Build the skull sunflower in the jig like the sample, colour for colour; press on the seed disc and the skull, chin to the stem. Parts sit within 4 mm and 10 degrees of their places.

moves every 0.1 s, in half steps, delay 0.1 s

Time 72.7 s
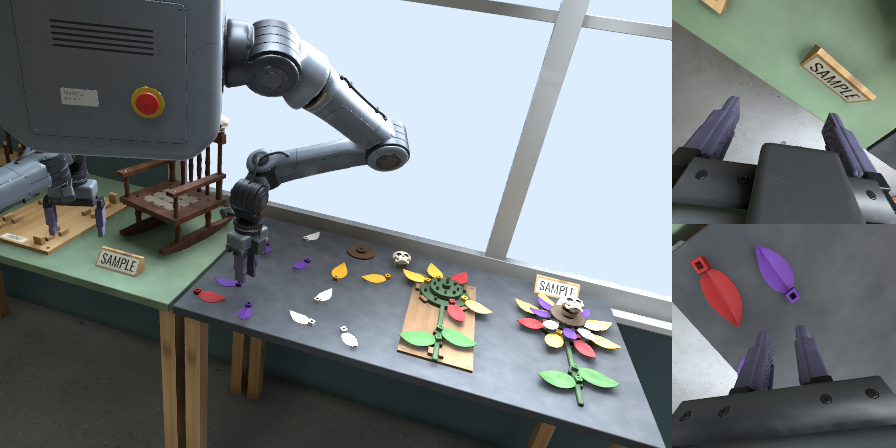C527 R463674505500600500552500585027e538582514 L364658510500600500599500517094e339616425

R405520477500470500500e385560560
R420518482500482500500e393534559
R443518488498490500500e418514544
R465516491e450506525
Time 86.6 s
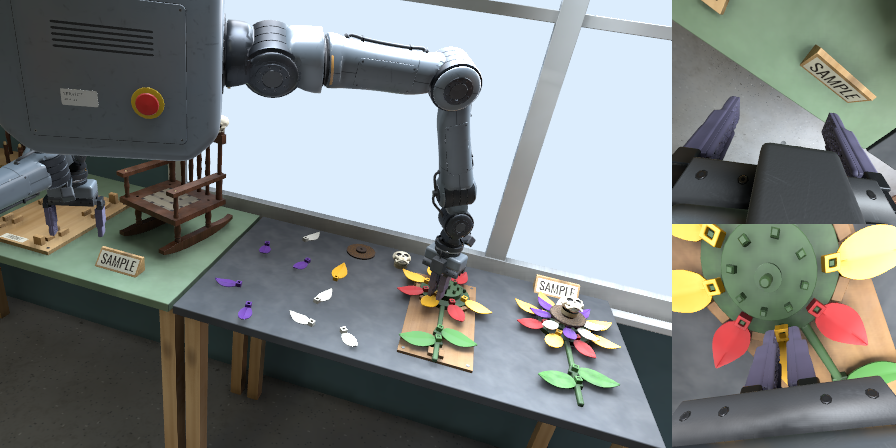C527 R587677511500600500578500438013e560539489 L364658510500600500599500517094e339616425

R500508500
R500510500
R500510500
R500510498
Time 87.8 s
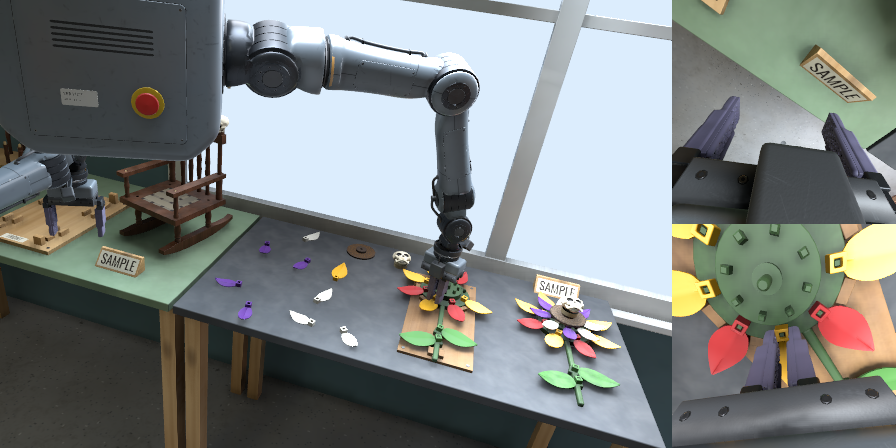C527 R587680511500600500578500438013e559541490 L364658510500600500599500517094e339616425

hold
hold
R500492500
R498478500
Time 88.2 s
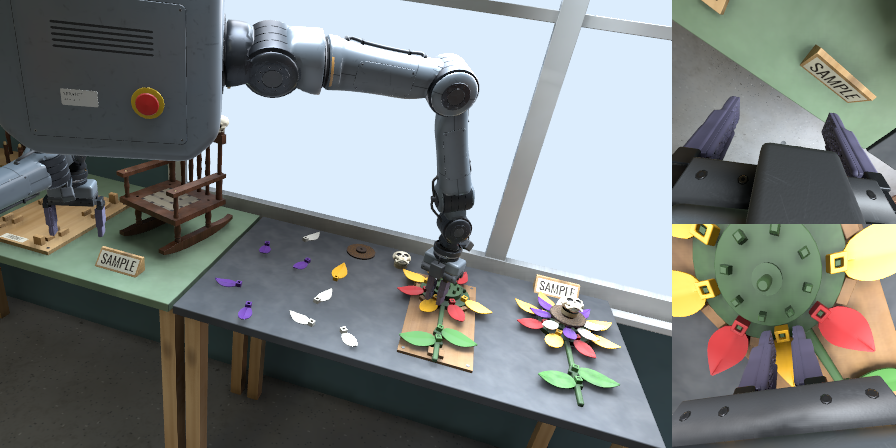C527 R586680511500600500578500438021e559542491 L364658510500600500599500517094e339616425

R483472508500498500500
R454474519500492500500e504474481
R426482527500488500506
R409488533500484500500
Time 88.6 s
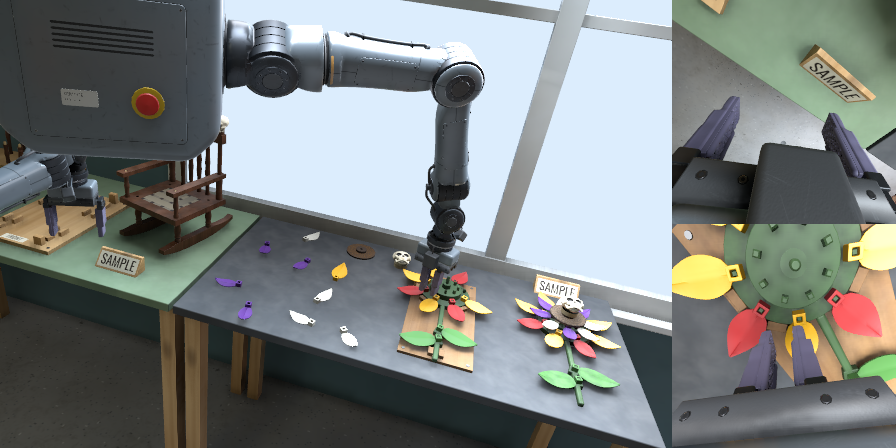C527 R580674514500600500580500441021e560536488 L364658510500600500599500517094e339616425

R401494536500482500500
R399500538500482500500
R397504538500482500500
R397506538500482500500
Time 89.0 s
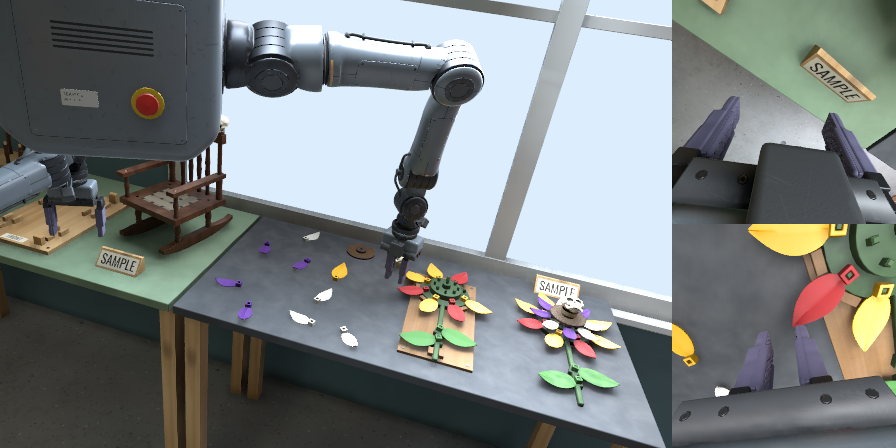C527 R558673522500600500588500452027e560536488 L364658510500600500599500517094e339616425

R397510538498482502500
R399514536498482502500
R407516533500482500500
R423520530500486500500
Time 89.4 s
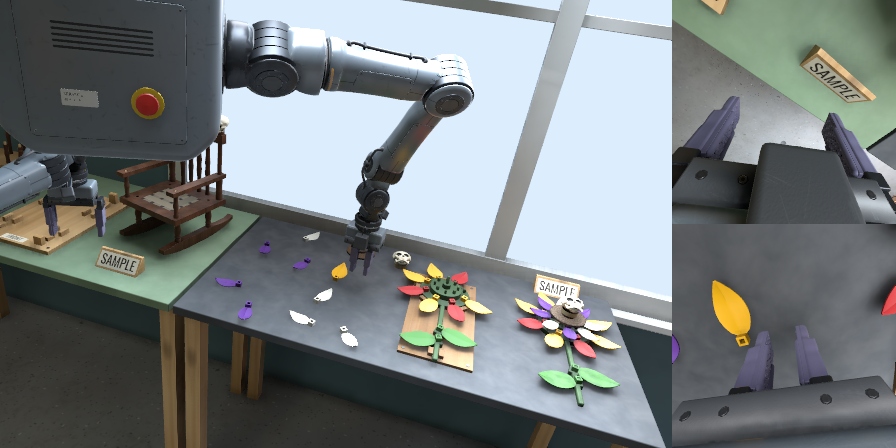C527 R535676530500600500594500465027e559543494 L364658510500600500599500517094e339616425

R444522522500492500500
R467520513
R486514505
R496506500
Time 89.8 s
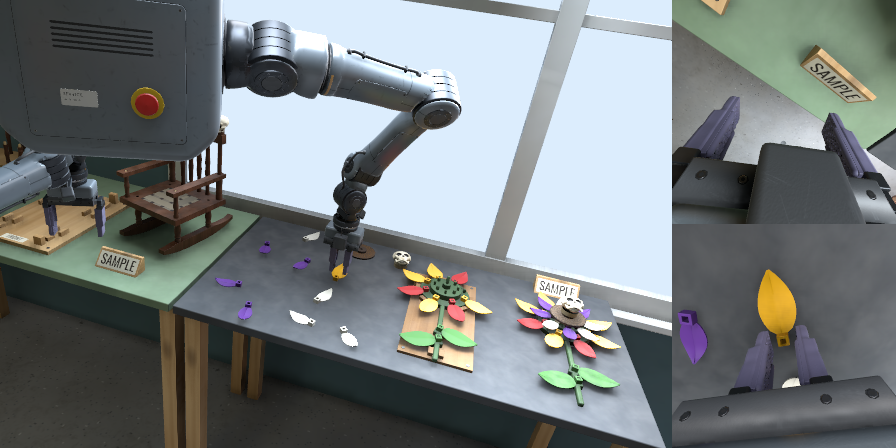C527 R524680535500600500595500470027e556551500 L364658510500600500599500517094e339616425

hold
hold
R500510500
R500520498500502500500
R498520498
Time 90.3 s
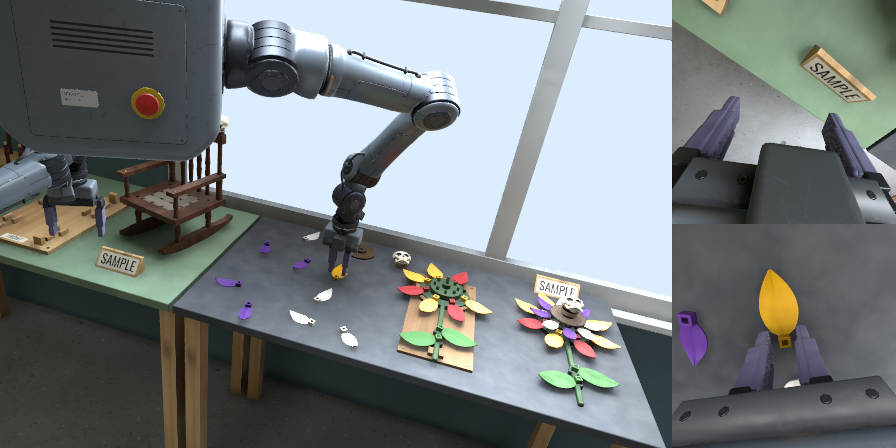C527 R524681535500600500595500470027e556553501 L364658510500600500599500517094e339616425

R498514500
R500508502
hold
hold
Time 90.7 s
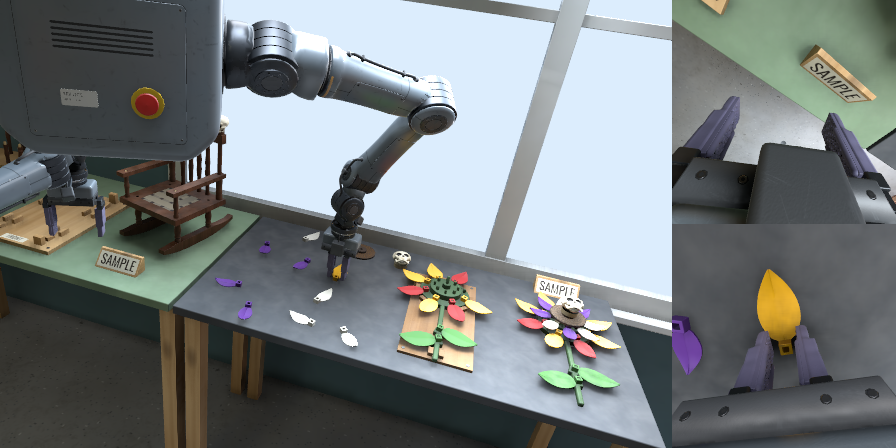C527 R524685535500600500595500469027e555555502 L364658510500600500599500517094e339616425

R500500498500500500483
hold
hold
hold
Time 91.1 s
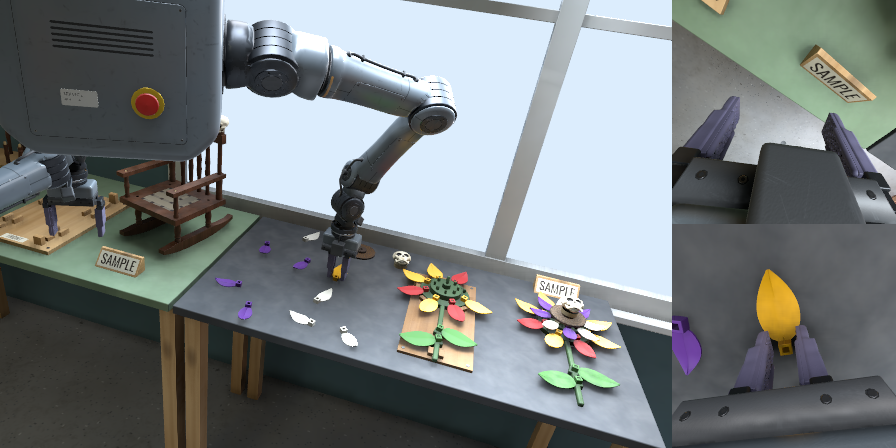C527 R524685534500600500595500469027e555555502 L364658510500600500599500517094e339616425

hold
hold
R502498500500500500496
R502486500500500500496
R508474501500500500504
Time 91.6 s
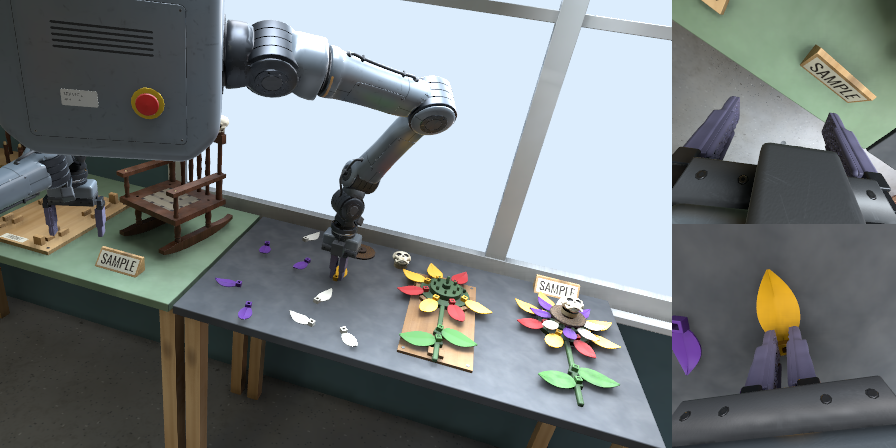C527 R524685534500600500595500469013e555555501 L364658510500600500599500517094e339616425

R526462499500506500500
R544452496500514500500
R566450494500524500500
R582454492500532500500
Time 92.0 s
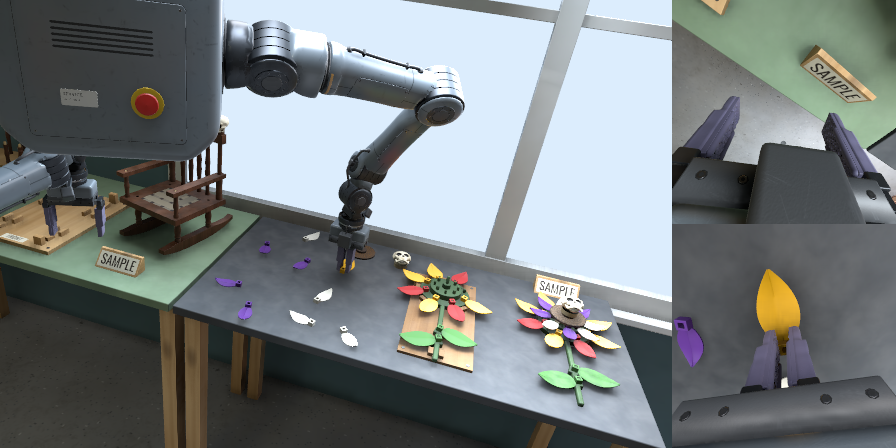C527 R529676534500600500593500464013e558547497 L364658510500600500599500517094e339616425

R588462491500534500500
R588468491500534500500
R588472491500534500500
R588476491500534500500e504478476
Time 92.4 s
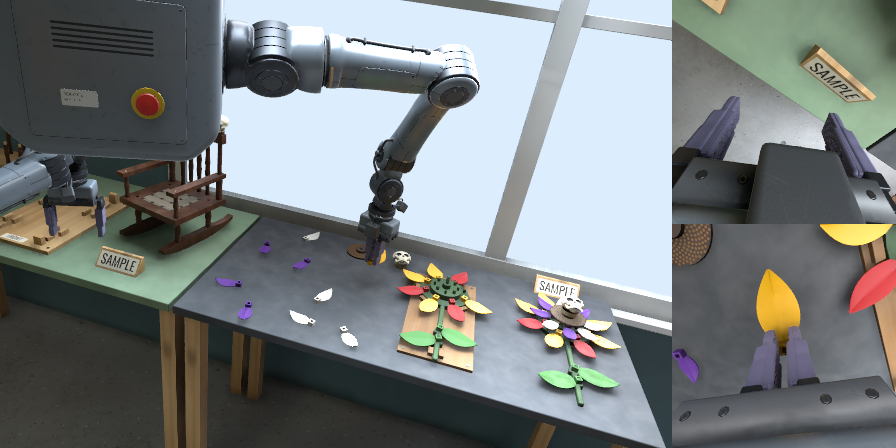C527 R548668532500600500581500442013e560537490 L364658510500600500599500517094e339616425

R588480491500536500500e502484480
R588482493500536500500e501488488
R588486491500534500500e501494490
R588490491500534500500
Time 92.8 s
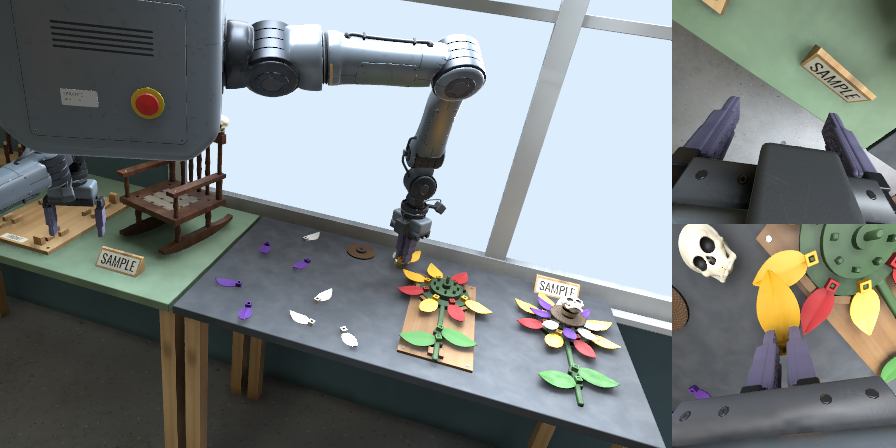C527 R568663530500600500562500422013e560533486 L364658510500600500599500517094e339616425

R588494491500534498500
R588498491500534498500
R589504489500534500500
R587512489500534500500
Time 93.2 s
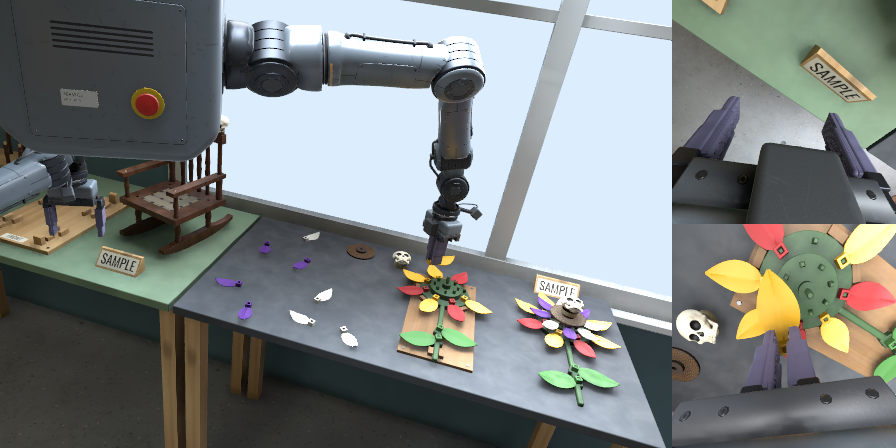C527 R588661528500600500540500408013e560534487 L364658510500600500599500517094e339616425

R586524494500534498500
R582538494500532498500
R564548494500520500500
R542552496
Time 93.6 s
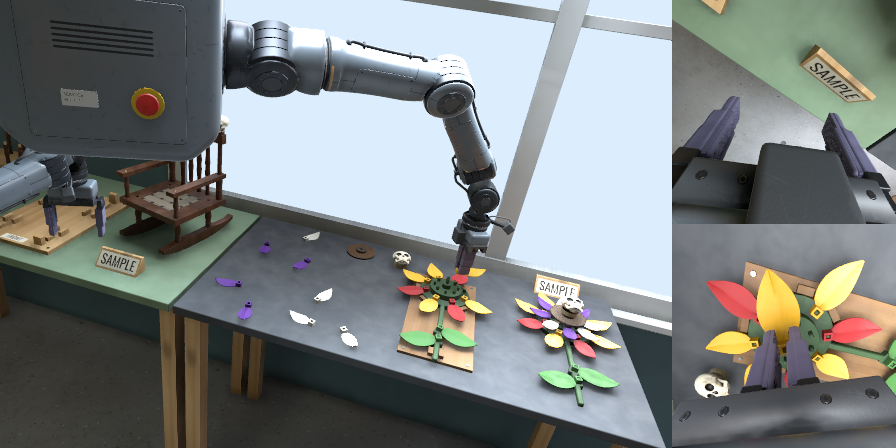C527 R607667526499600500515500401013e559545494 L364658510500600500599500517094e339616425

R520544498502502498500
R506530499
R504514500
hold
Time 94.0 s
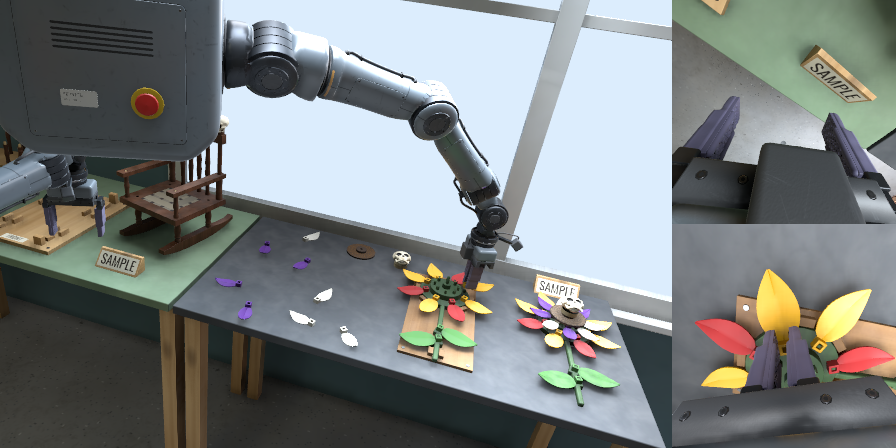C527 R612676525500600500511500401013e555557499 L364658510500600500599500517094e339616425

hold
hold
R500502500
R498504500
R498506500
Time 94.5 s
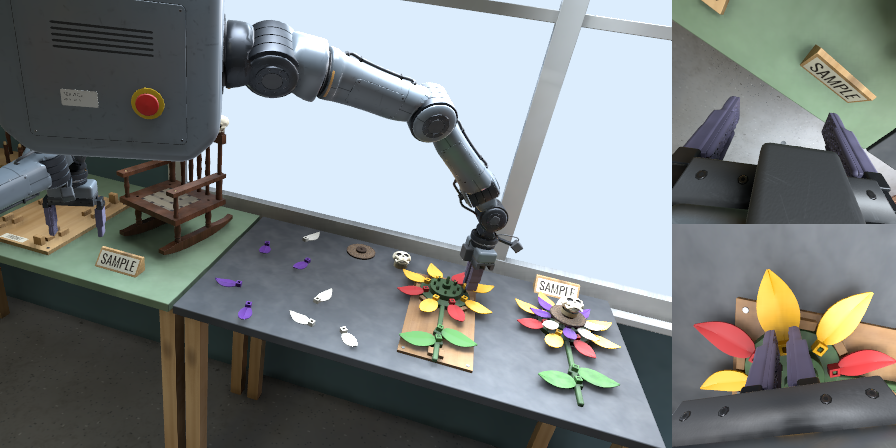C527 R613676525500600501511501401013e555558500 L364658510500600500599500517094e339616425

R500506500
R500508500
R500510500
R500512500
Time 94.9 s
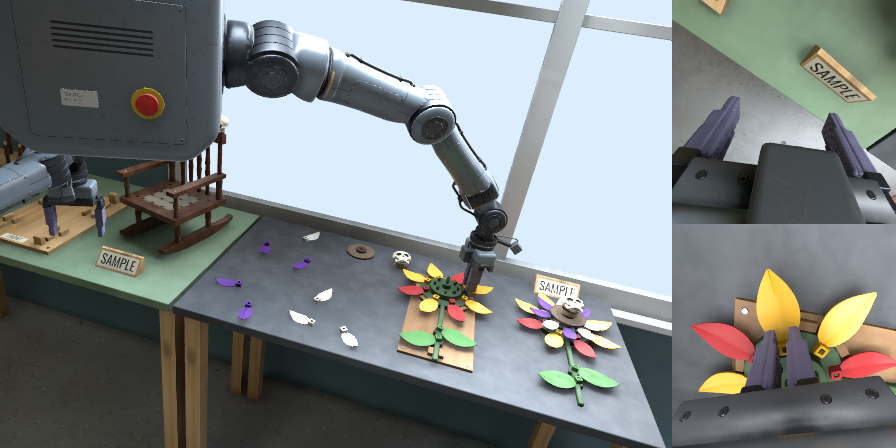C527 R612678526500600501511501401013e555560500 L364658510500600500599500517094e339616425

R500510500
hold
R500502500
hold
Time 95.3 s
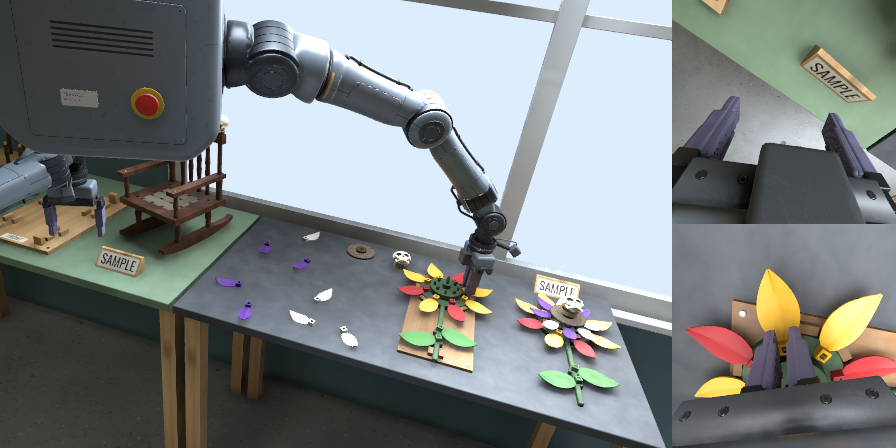C527 R612680526500600501511501401013e554562500 L364658510500600500599500517094e339616425

hold
R498502500500500500510
R498502500500500500508
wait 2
R502492500
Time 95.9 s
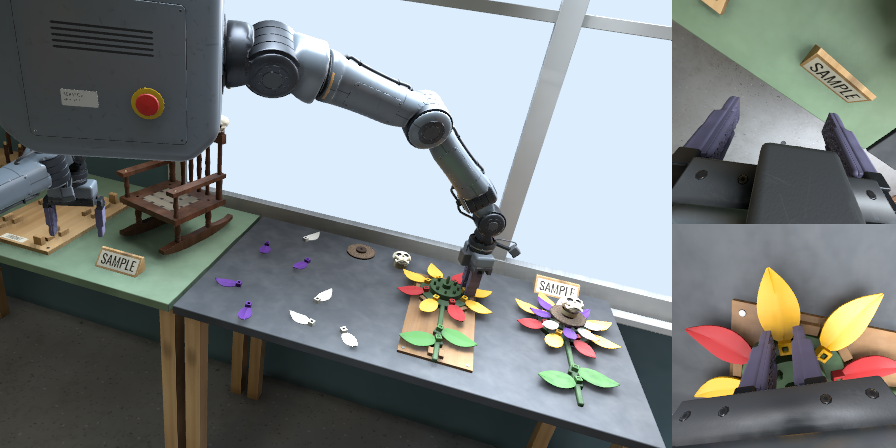C527 R612680526500600500511501401021e554562500 L364658510500600500599500517094e339616425

R502478500
R494462505
R481446512500498500500
R458442522500494500506
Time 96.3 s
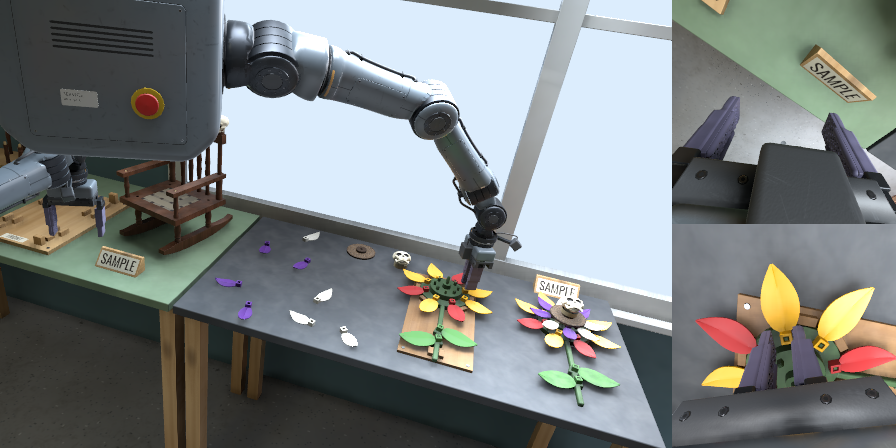C527 R611674526500600501511501401021e556556499 L364658510500600500599500517094e339616425

R435448535498488500500
R418460542498484500500
R412472547500482502500
R410482547500482502500
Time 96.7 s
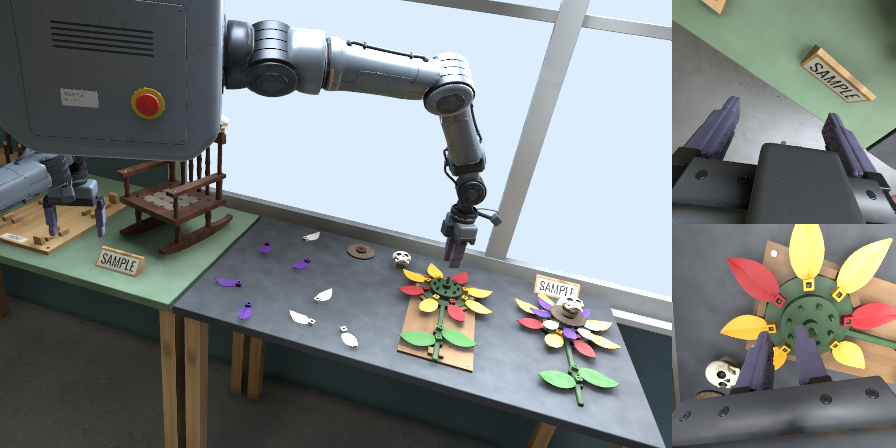C527 R596663534501600500521500402027e559542493 L364658510500600500599500517094e339616425

R408488549500482500500
R406494549500482500500
R408498549500482502500
R408502549498482502500
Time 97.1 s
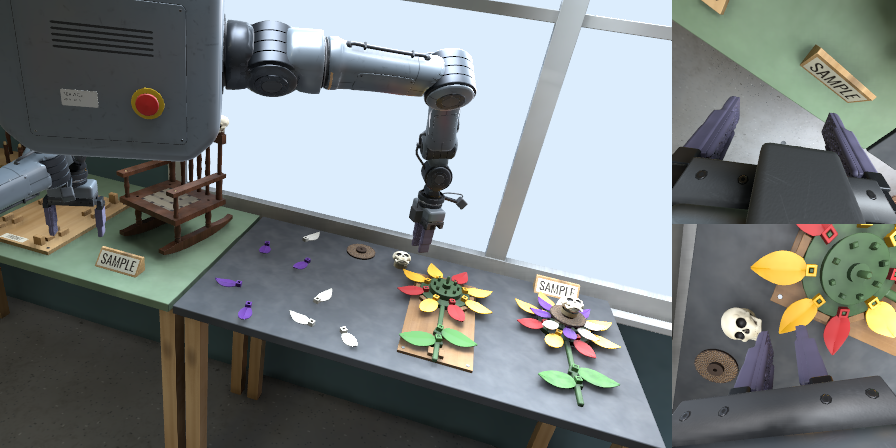C527 R576661545500600501535500406027e559540492 L364658510500600500599500517094e339616425

R408504549498482500500
R409506551500482500500
R408510549500482500500
R408512547500482500500
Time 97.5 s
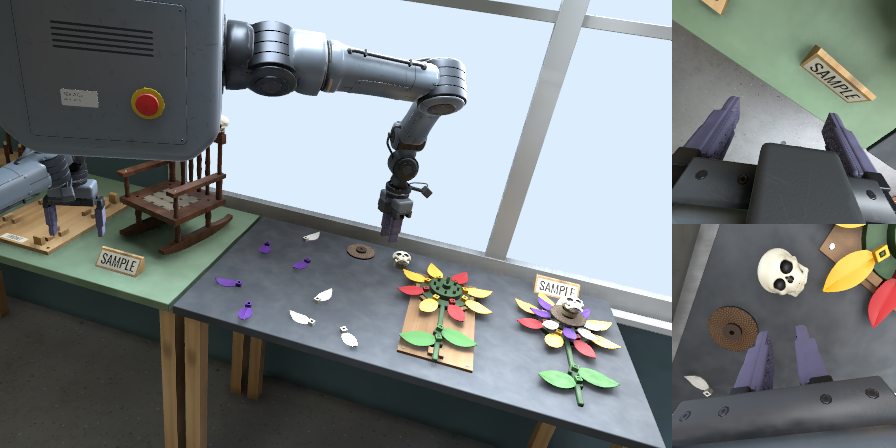C527 R555662556500600500548500412027e558544498 L364658510500600500599500517094e339616425

R408512549500482502500e481528548
R410516549500484502500
R411518551500484500500
R410522545500482500500
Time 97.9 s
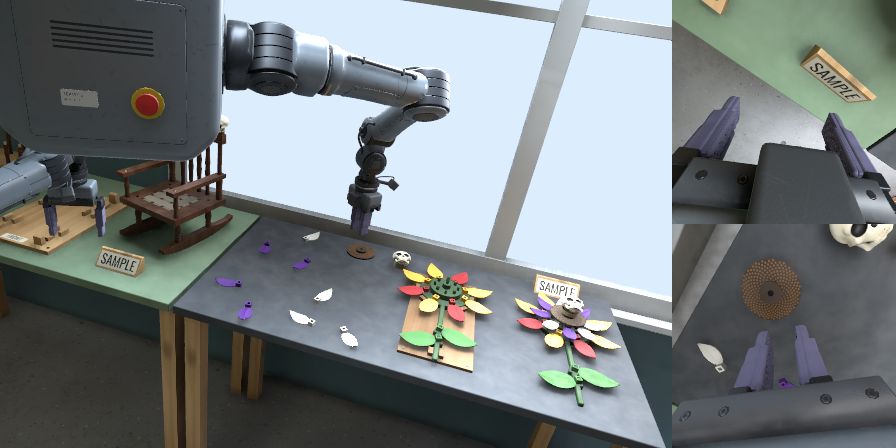C527 R535665567500600500559500419027e553551508 L364658511500600500599500517094e339616425

R410524547500482500500
R412528547500482500500
R412532549500482500500
R422536542500486500500
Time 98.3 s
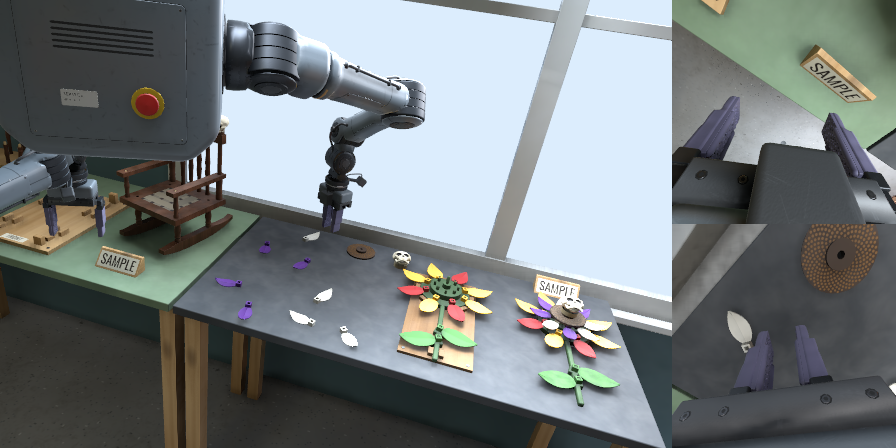C527 R515671578500600500570500428027e545560521 L364658510500600500599500517094e339616425

R437538532502492500500
R460536520
R479530510
R492520505
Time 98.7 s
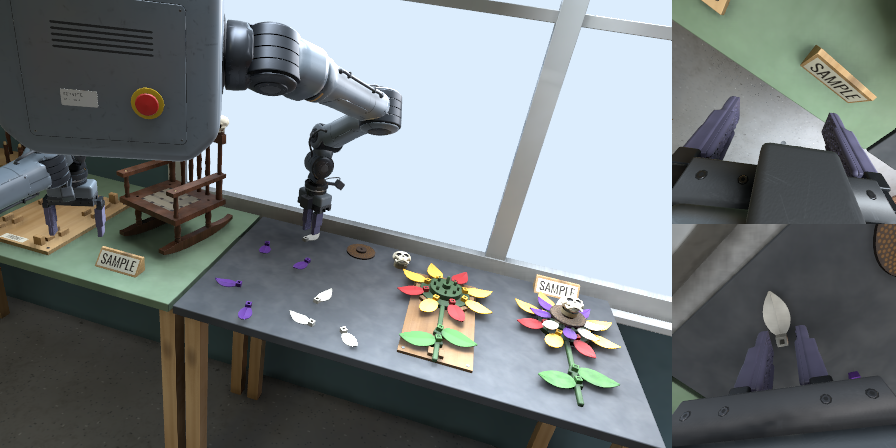C527 R503679584500600500573500432027e534568531 L364658510500600500599500517094e339616425

R498508502500500500500
hold
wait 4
R502500502
hold
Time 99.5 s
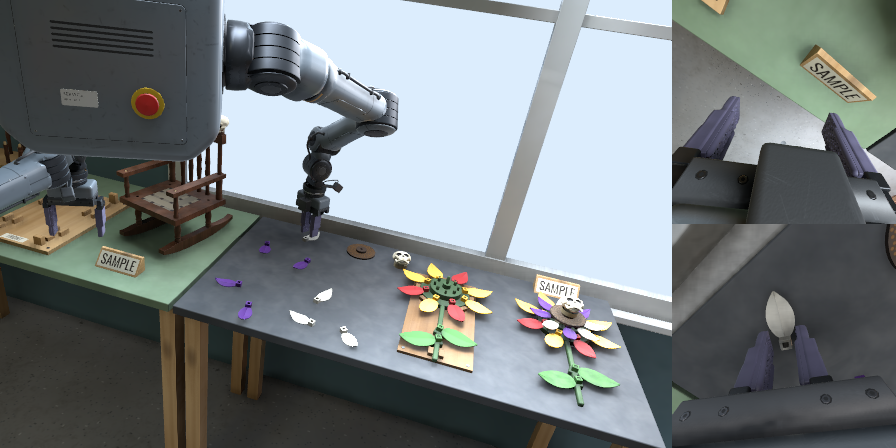C527 R502681585500600500573500432027e532569532 L364658510500600500599500517094e339616425

R500498500
hold
R500500500
R500506500500498500500
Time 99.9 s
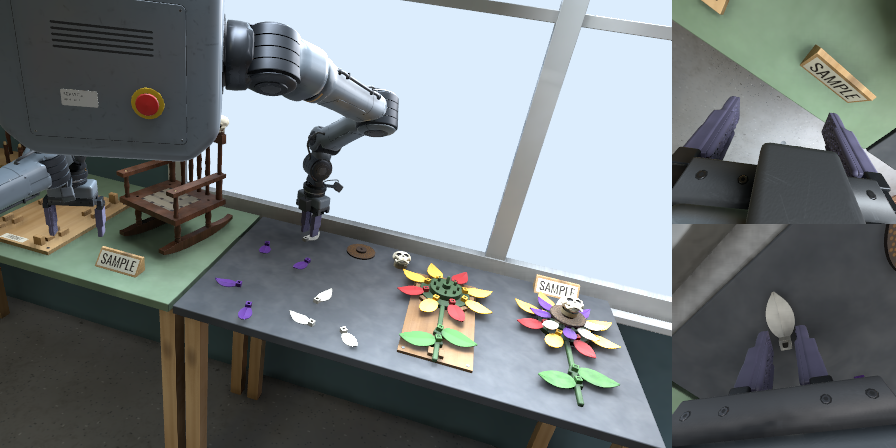C527 R502680585500600500573500432027e532569532 L364658510500600500599500517094e339616425

R498514500
R498518500
R498518498
R500512500
